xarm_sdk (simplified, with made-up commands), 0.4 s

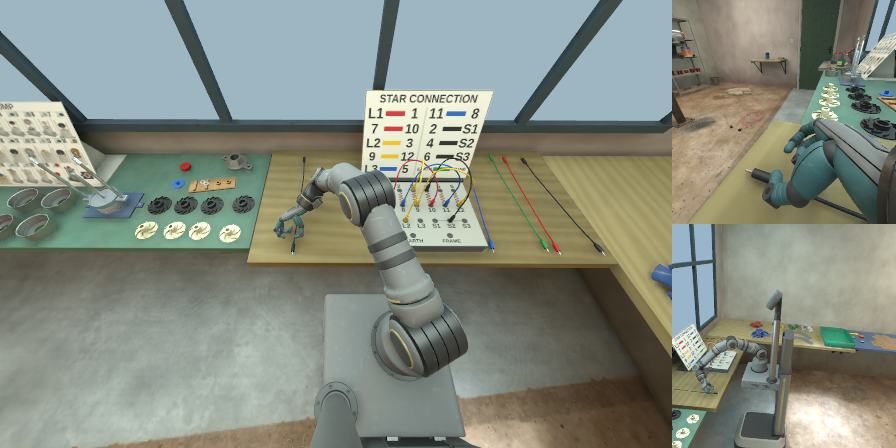R 361 307 27, -72 1 -70, 0 100 0, 16, tips 14 19 91, 14 59 91, 5 36 62. Base. Head 0 57. Camera 10 159 664, 54 0 -84, 0 -100 0
arm.set_servo_cartesian([360.7, 307.3, 27.2, 179.7, -45.9, 180.0])
arm.set_gripper_position(167)
arm.move_thumb(14.1, 19.4, 90.7)
arm.move_index(14.2, 59.4, 91.4)
arm.move_middle(5.5, 36.2, 62.3)
base.move(0.0, 0.0, 0.0)
head.move(-0.1, 57.3)

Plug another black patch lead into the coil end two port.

arm.set_servo_cartesian([349.5, 294.4, 13.1, 179.8, -45.9, 180.0])
arm.set_gripper_position(169)
arm.move_thumb(14.2, 19.2, 90.7)
arm.move_index(14.2, 59.5, 91.4)
arm.move_middle(5.5, 36.2, 61.8)
head.move(-0.2, 57.2)
